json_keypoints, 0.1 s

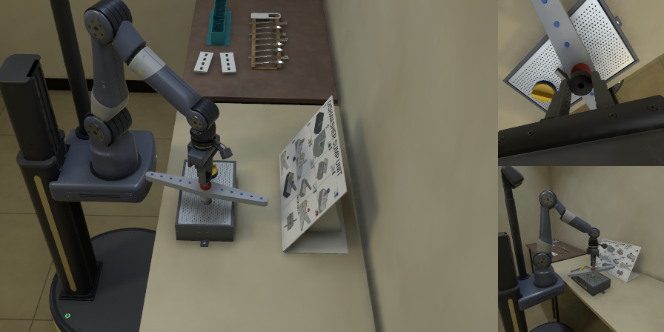R 363 -154 177, 0 0 -100, -39 -92 0, 32. Base. Camera 482 -1328 1332, 0 73 -69, 100 1 2
{"arm": {"points": [363.0, -154.2, 296.5, 373.2, -130.3, 176.6, 352.9, -178.0, 176.5]}, "base": [0.0, 0.0, 0.000]}

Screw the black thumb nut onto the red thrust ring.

{"arm": {"points": [363.2, -154.1, 293.5, 367.1, -144.9, 173.5, 359.3, -163.2, 173.5]}, "base": [0.1, 0.1, 0.000]}
